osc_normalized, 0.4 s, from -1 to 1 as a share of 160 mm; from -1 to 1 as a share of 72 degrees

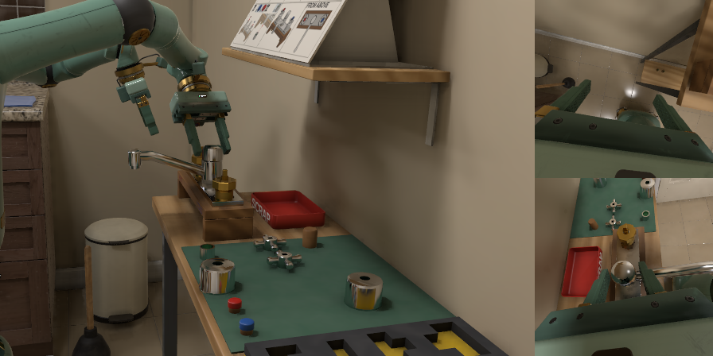R 551 -45 136, 12 -66 -74, -98 -19 1, 51. L 473 309 120, 34 0 -94, 0 -100 0, 110. Base. Camera 299 -1183 385, 30 92 -25, 95 -30 4

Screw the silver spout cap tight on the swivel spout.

[-0.003, -0.011, -0.003, -0.002, 0.001, 0.423, 0.08, 0.000, 0.000, 0.000, 0.000, 0.000, 0.000, -1.00, 0.000, 0.000, 0.000]
